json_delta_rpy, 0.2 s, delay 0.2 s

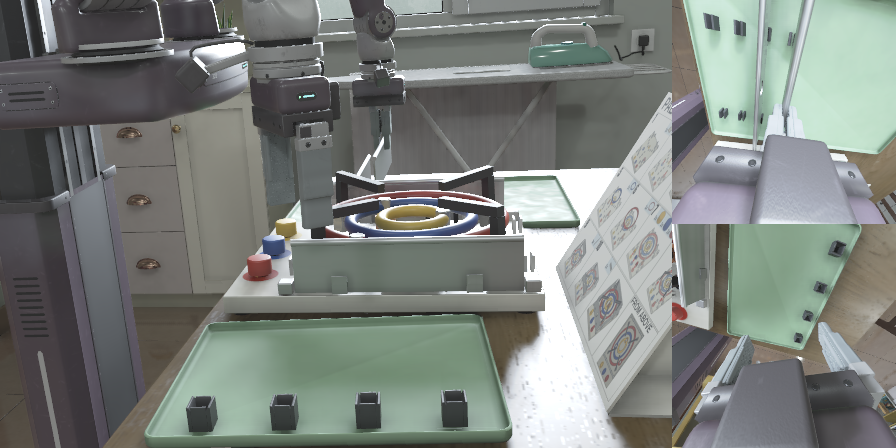R 292 -360 201, 0 0 -100, 48 -88 0, 94. L 339 357 128, 1 1 -100, 100 -6 1, 8. Base. Camera 416 -1059 383, -12 95 -28, 99 10 -7

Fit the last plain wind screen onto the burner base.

{"left": {"position": {"x": 19.4, "y": -34.2, "z": 24.9}, "grip": 0.00}}
